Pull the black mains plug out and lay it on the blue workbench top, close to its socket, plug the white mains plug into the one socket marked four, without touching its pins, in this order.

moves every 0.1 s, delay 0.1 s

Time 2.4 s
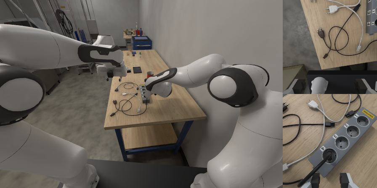C539 R516644430455582535561500579032e580548324 L449601412500600500600500494080e418534297

R493511505
R488521509500499500500
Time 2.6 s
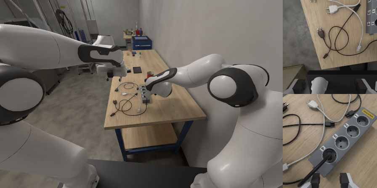C539 R516644431455582535561500579032e580548324 L449601412500600500600500494080e418534297

R486525510
R489519509
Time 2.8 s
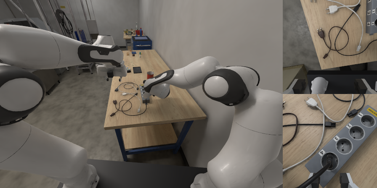C539 R513650433455582534560500580032e579551328 L450602412500600500600500494080e418534297

R490515506
R493512505
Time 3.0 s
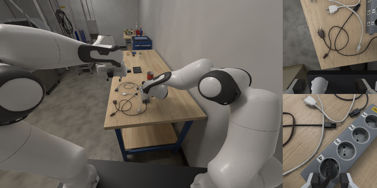C539 R511653435455582534560500580032e578554332 L450601412500600500600500494080e418534297

R496506502
R499502501
